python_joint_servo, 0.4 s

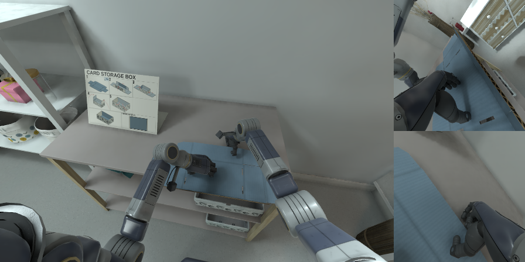R joints 0 50 -31 45 22 -65 2, 636 -61 810, -18 -7 -98, 92 33 -19, 28, tips 16 17 106, 16 77 108, 6 44 74, -10 40 66, -22 39 59. L joints 3 15 -11 90 36 -80 -81, 478 61 818, 30 1 -95, -9 100 -1, 73, tips 15 -4 125, 20 -92 125, 4 -91 126, -13 -92 121, -28 -94 107. Torso joints 600. Base. Camera 110 14 1463, 69 12 -72, 17 -99 0
right.servo_j([-0.006, 0.868, -0.546, 0.791, 0.386, -1.126, 0.041])
right.gripper.move(0.028)
right.move_thumb(0.016, 0.017, 0.106)
right.move_index(0.016, 0.077, 0.108)
right.move_middle(0.006, 0.044, 0.074)
right.move_ring(-0.010, 0.040, 0.066)
right.move_little(-0.022, 0.039, 0.059)
left.servo_j([0.045, 0.259, -0.191, 1.564, 0.628, -1.388, -1.413])
left.gripper.move(0.073)
left.move_thumb(0.015, -0.004, 0.125)
left.move_index(0.020, -0.092, 0.125)
left.move_middle(0.004, -0.091, 0.126)
left.move_ring(-0.013, -0.092, 0.121)
left.move_little(-0.028, -0.094, 0.107)
torso.move(0.600)
base.move(0.000, 0.000, 0.000)

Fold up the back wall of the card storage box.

right.servo_j([0.017, 0.798, -0.557, 0.887, 0.357, -1.147, 0.063])
right.move_thumb(0.017, 0.017, 0.106)
right.move_index(0.016, 0.076, 0.108)
right.move_middle(0.006, 0.044, 0.073)
right.move_little(-0.021, 0.039, 0.059)
left.servo_j([0.038, 0.262, -0.199, 1.534, 0.598, -1.371, -1.411])
left.gripper.move(0.074)
left.move_thumb(0.015, -0.002, 0.125)
left.move_index(0.021, -0.091, 0.126)
left.move_middle(0.004, -0.092, 0.126)
left.move_little(-0.028, -0.094, 0.108)
